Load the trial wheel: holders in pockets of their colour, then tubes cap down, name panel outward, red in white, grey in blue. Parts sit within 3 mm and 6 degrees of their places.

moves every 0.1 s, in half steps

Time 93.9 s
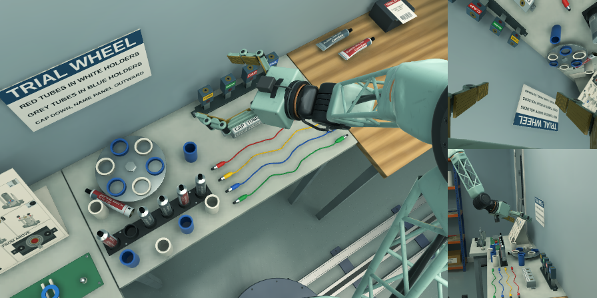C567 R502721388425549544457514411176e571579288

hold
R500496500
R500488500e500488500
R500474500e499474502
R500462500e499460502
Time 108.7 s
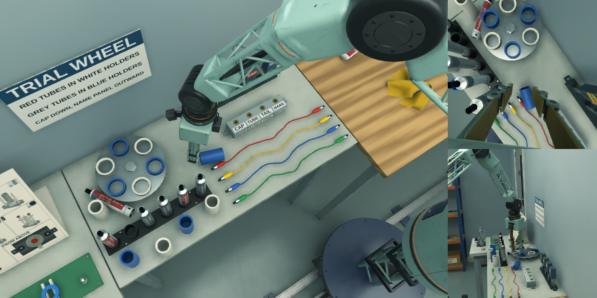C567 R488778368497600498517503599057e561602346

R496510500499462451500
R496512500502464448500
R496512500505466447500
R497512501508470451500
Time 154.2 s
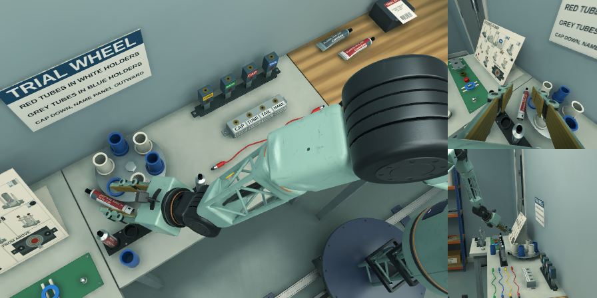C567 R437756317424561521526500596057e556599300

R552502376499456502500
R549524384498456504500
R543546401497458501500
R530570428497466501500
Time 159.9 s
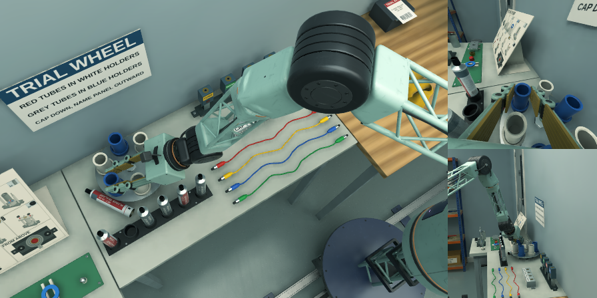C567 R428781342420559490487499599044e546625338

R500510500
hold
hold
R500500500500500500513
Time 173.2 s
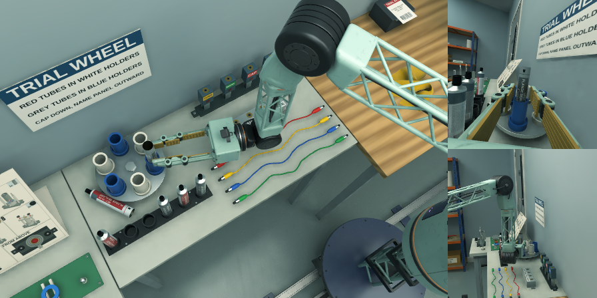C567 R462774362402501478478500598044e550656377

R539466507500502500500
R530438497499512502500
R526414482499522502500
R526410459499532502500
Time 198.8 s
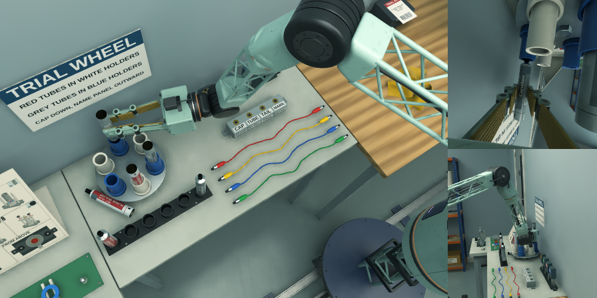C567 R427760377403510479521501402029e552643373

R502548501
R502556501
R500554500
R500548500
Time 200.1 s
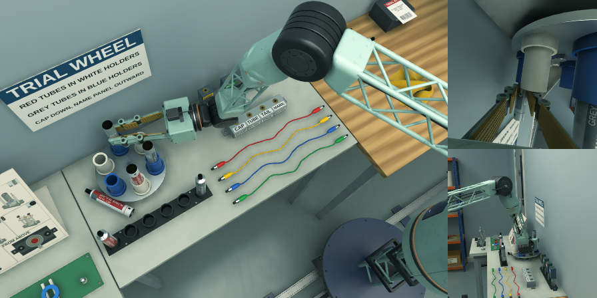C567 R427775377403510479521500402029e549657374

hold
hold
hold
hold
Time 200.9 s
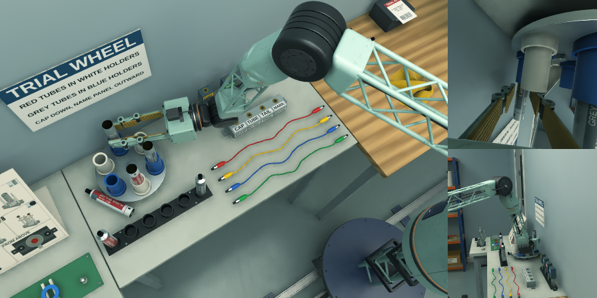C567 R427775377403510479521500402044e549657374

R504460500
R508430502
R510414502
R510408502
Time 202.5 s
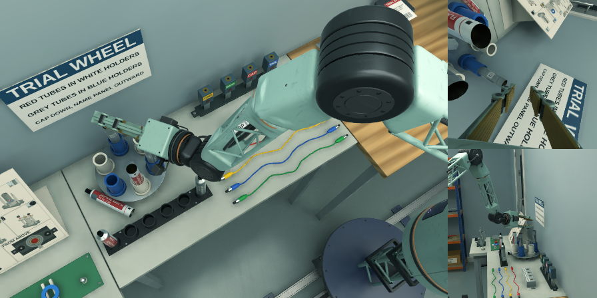C567 R428740370416529545463408491044e551610326

R497506483438566524500
R495506482443564526500
R495506482446564530500
R494510484449566533500
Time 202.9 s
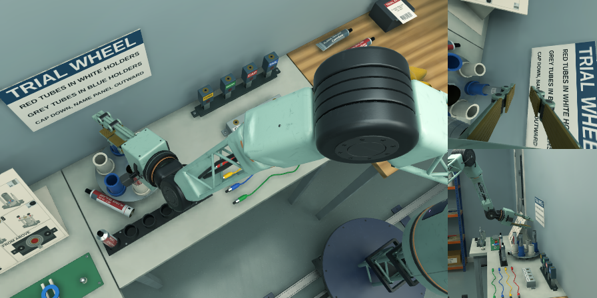C567 R428741367433537564489409540044e549611311

R494512484449566538500
R493512486452570541500
R494510490454572545500
R494512490459574549500
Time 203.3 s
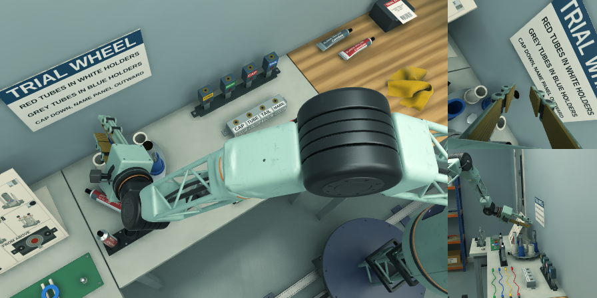C567 R426743365456545578540432562044e545618301

R494512493461574555500
R494514499466576557500
R491510505471576557500
R492510512475576557500
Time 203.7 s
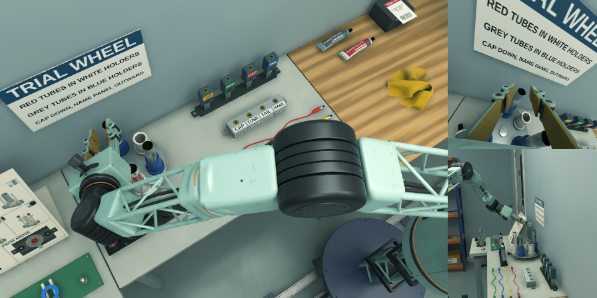C567 R425745365481552583588472537044e539632297

R495508520481572555500
R496506522489554541500
R497502521496534527500
R498500514500516513500
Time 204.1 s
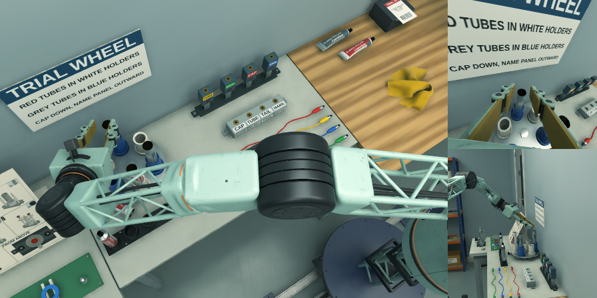C567 R424746368497557582600499504044e534648300

hold
hold
hold
hold
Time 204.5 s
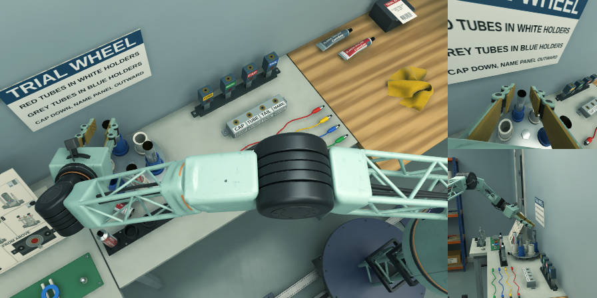C567 R424746369497556583600500503044e533649300

hold
R501514507
R499530515
R500554524
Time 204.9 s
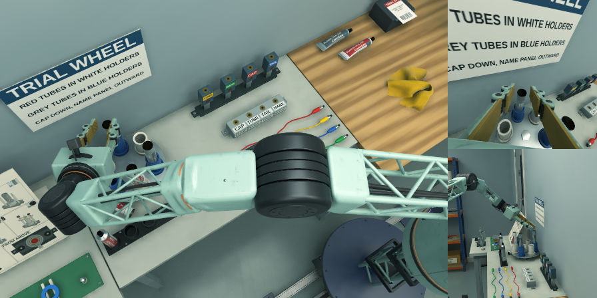C567 R424750371497556583600500504044e533651301

R498562528
R500554522
R499536515
R500514504
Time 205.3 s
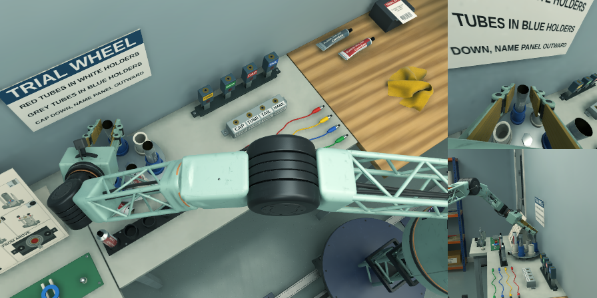C567 R424760375498556583600500503044e531658304

hold
hold
R500498500499500502484
hold
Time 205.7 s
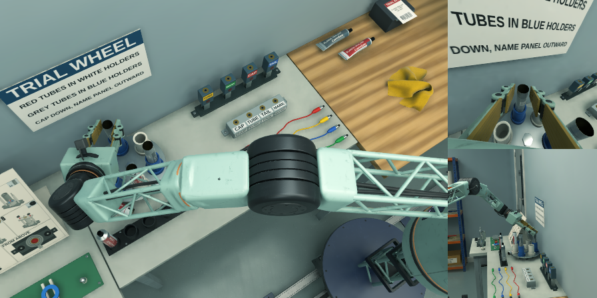C567 R424760375497556583600500504044e531658304

R500500500
hold
hold
hold
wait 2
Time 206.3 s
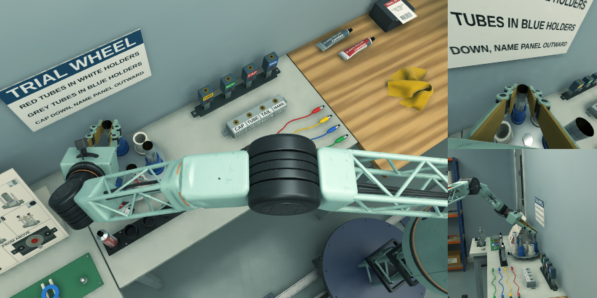C567 R424760375497556583600500504030e531658304

R500500500500490500500
R500500500501480498500
R502500501500470500500
R502500501498464499500
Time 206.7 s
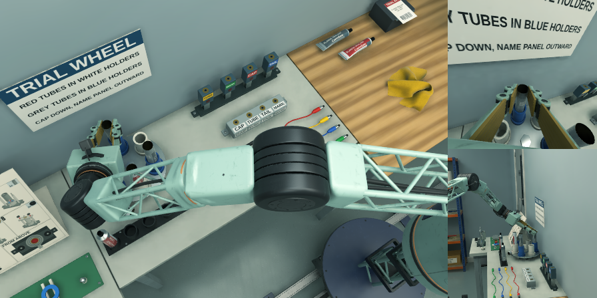C567 R424760375487555583599500516030e533649304

R504498502498460499500
R502498501498458499500
R502500501496458498500
R504498502496458498500
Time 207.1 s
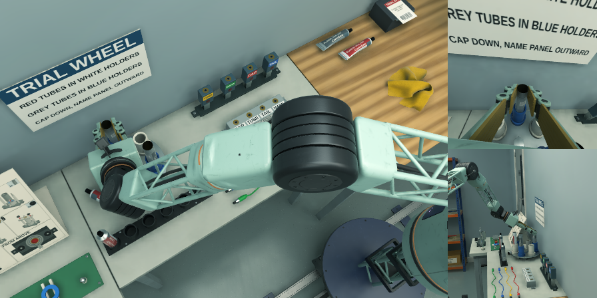C567 R424760375463554576590499544030e539631308

R504498502496460498500
R502500501496464498500
R501500503496466498500
R501500503496468498500
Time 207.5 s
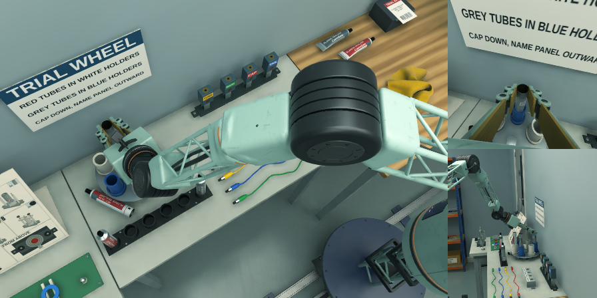C567 R425760375445555563575499566030e544621315

R501498503497470501500
R499500502497470501500
R498500504498470499500
R500500504498472499500
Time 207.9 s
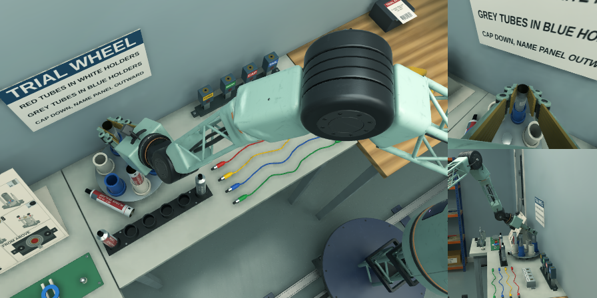C567 R425760375433555550560499580030e547616323

R498500504498474499500
R496500503497478501500
hold
R498500504499494502500
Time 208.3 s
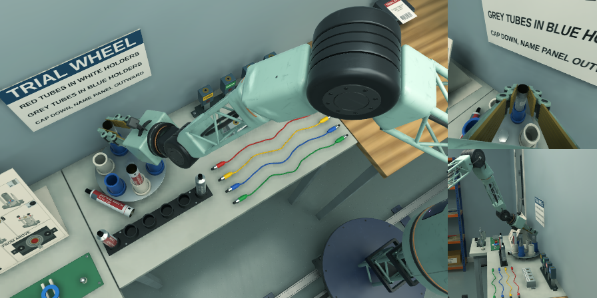C567 R425760376427556540548500588029e550614330

hold
R497498501500500500500
hold
hold
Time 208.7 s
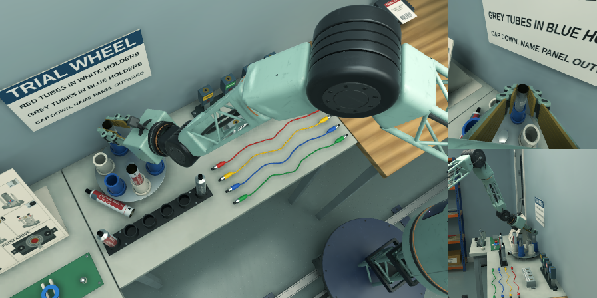C567 R425760376427556539547500588029e550614330

R500500500
R500500500500500500514
hold
hold
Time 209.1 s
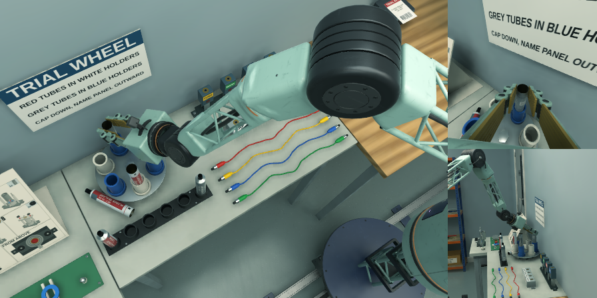C567 R425760376427556539547500588040e550614330

hold
hold
hold
hold
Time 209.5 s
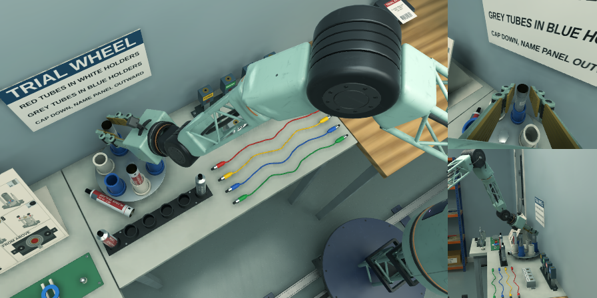C567 R425760376427556539547500588044e550614330

hold
hold
R500500500500500500485
hold
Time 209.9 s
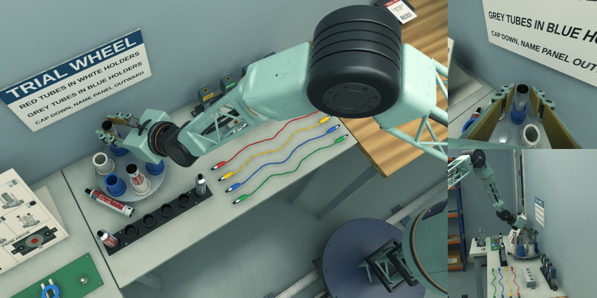C567 R425760376427556539547500588044e550614330

hold
hold
hold
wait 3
R500498500500504500500
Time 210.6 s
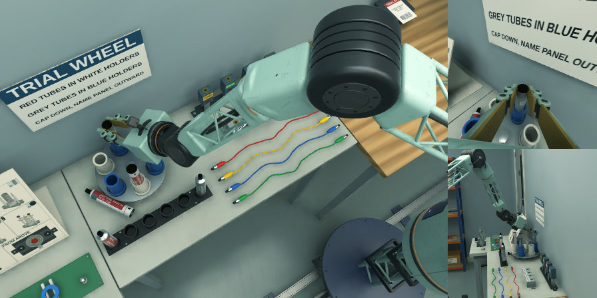C567 R425760376427556539547500588029e550614330

R500498500500510500500
R498500499500512500500
R500502500500512500500
R502502501500508500500
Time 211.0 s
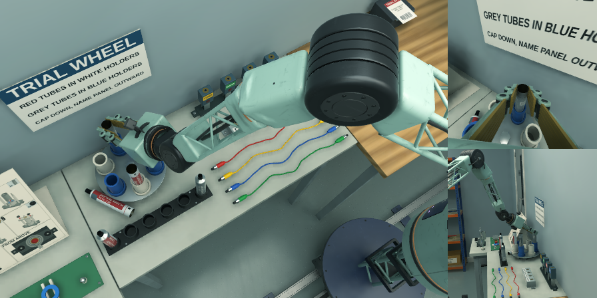C567 R425760376430556544554500584029e549614327

hold
hold
hold
R500500500500500500514
hold
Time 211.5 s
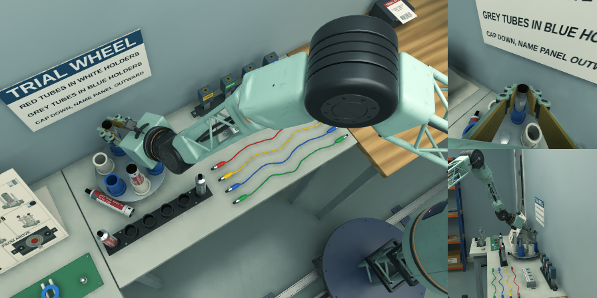C567 R425760376430556545554500584029e549615327

hold
hold
hold
hold
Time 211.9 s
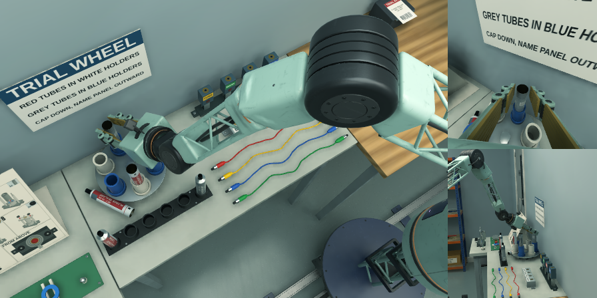C567 R425760376430556545554500584044e549614327

hold
hold
hold
hold
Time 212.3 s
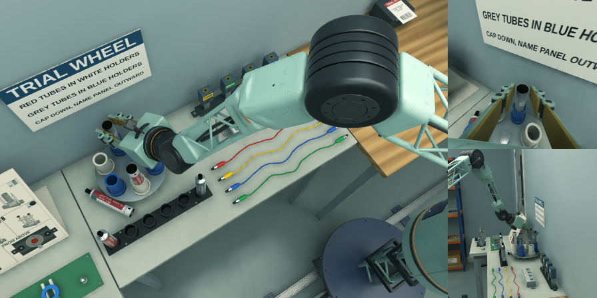C567 R425760376430556545554500584044e549614327

hold
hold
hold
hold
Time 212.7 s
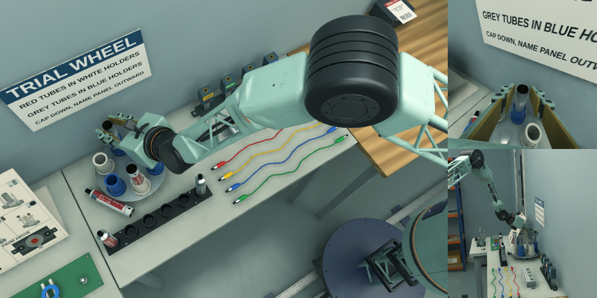C567 R425760376430556545554500584044e549614327

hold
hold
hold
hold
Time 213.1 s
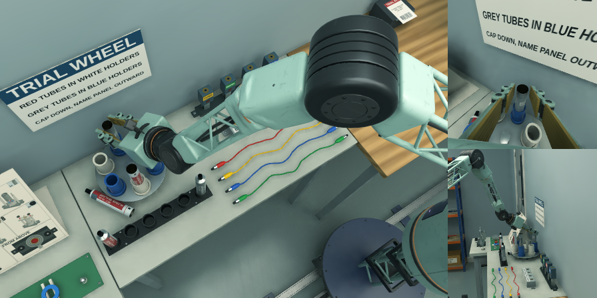C567 R425760376430556545554500584044e549614327

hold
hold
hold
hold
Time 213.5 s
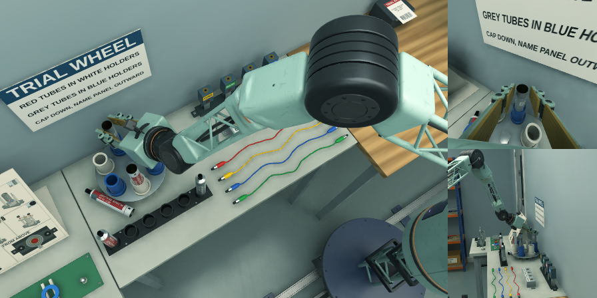C567 R425760376430556545554500584044e549614327

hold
R511486492
R524470482500502500500
R542446471498506504500
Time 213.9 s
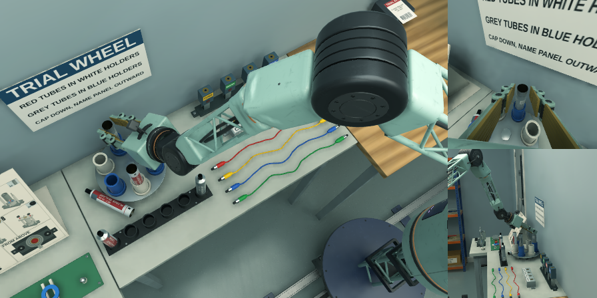C567 R428756373430555545555501584044e550611325

R555434459494510508500
R570430440482522520500
R578430424469532532500
R571448416462540542500
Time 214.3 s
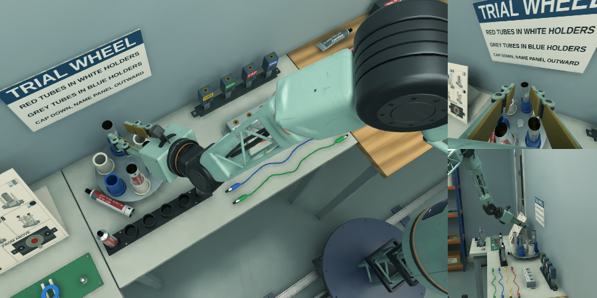C567 R442742360428551548565524572044e558597316

R557470416461542546500
R540494420457542548500
R531506420458540551500
R524516421457540553500
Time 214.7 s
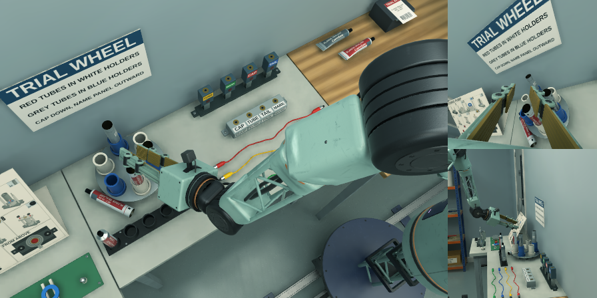C567 R451740344426541554565565540044e558595302

R516526419457538553500
R509534420456536555500
R504542422457534559500
R501548423457530559500
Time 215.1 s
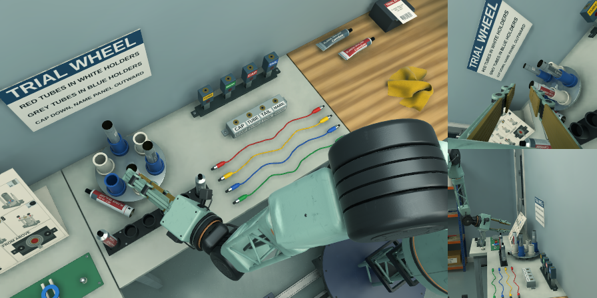C567 R453747328426530560539592501044e552607284

R498554424456528561500
R493556426455526563500
R488564423453524566500
R485566424454522569500
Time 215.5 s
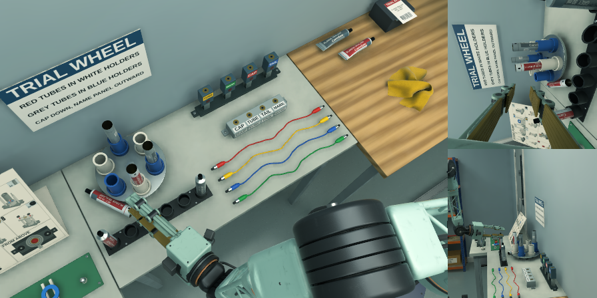C567 R451759313427518566492593465044e545627267

R482570425453520571500
R478574425452516573500
R473576425451512574500
R470578428452510577500
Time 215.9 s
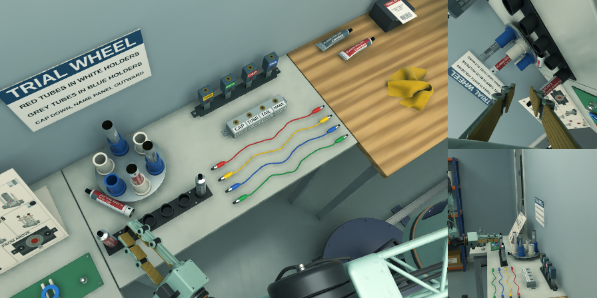C567 R446774298430505571445560442044e540654251

R467576434454506578500
R463572443456502574500
R465558457464498563500
R473538472475494543500
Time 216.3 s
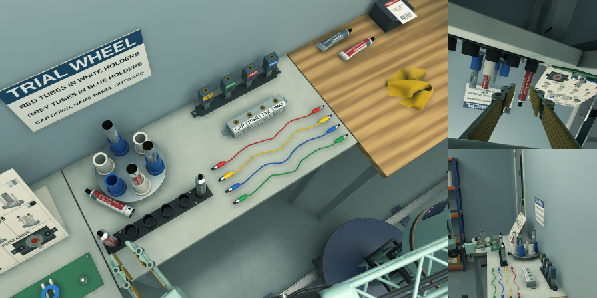C567 R439787287435492575424509435044e540684242

R482520487485494526500
hold
hold
hold
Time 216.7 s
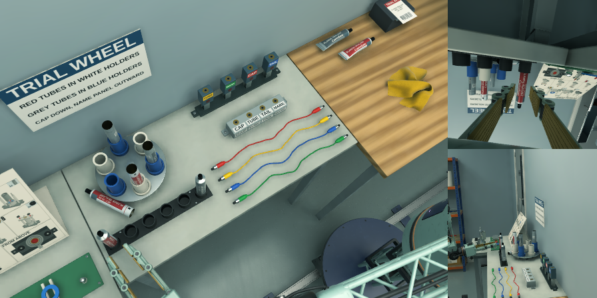C567 R438789286434490574425500434044e540691241

hold
R498500499500498500500
hold
R490502511
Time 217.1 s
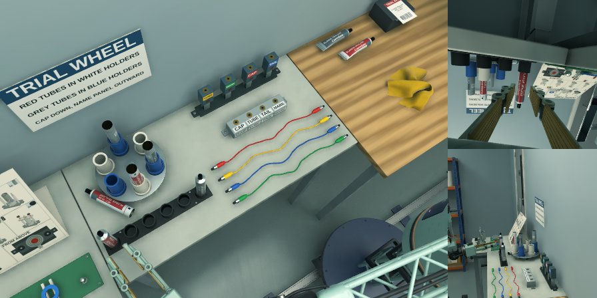C567 R437789286433490574426500433044e540690242

R480504524
R466508539
R458508547
R462508542
